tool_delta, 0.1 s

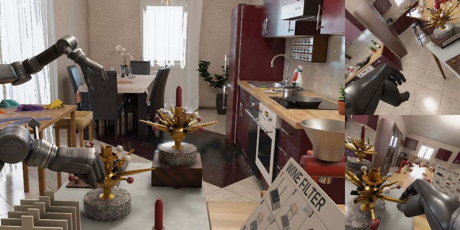R -182 347 848, 35 86 38, 92 -39 3, 0, tips 16 37 124, 16 57 125, 7 44 64, -10 42 56, -22 41 52. L -332 207 1576, 9 100 1, -99 9 -9, 26, tips 15 -26 125, 21 -67 125, 4 -67 125, -12 -67 122, -28 -70 109. Base. Camera 1391, 0 20 98, 100 -2 0

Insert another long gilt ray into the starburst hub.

R506500504500500500500t501508498i501493498m500500500r500500500l500500500 L500500500500500500499t500500500i500500499m499500500r500500500l500500500 B500500500
